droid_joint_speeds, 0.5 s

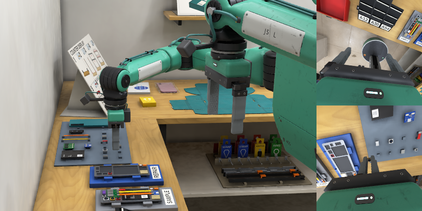R joints 86 66 -90 106 87 -87 50, 547 -385 65, 0 0 -100, -16 -99 1, 11. L joints 126 48 -95 116 121 -100 69, 448 202 333, 0 0 -100, 0 -100 0, 110. Torso joints 548. Camera 845 1102 649, -27 -92 -29, -96 28 1

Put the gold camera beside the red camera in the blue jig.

[0.01, -0.49, 0.01, -0.21, -0.02, -0.02, 0.28, 0.92, 0.00, 0.00, 0.00, 0.00, 0.00, 0.00, 0.00, 0.00, -0.001]
